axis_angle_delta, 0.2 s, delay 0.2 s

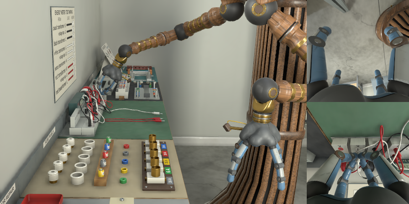R 792 -404 83, 49 0 -87, 61 71 35, 9, tips 0 -13 177, 13 0 177, 2 15 177, -15 -2 177. L 158 597 51, 0 0 -100, 45 -89 0, 195, tips 0 110 179, 110 0 179, 0 -110 179, -110 0 179. Base. Camera 550 1700 576, -3 -97 -25, -100 3 3

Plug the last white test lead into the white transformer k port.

right position: -0.7 -0.4 0.0; gripper: 0.0; thumb: 0.0 1.6 -1.0; index: -2.4 0.0 -1.6; middle: -0.1 -2.6 -1.7; ring: 2.5 0.2 -1.6
left position: 0.0 0.0 0.0
base: 0.0 0.0 0.0
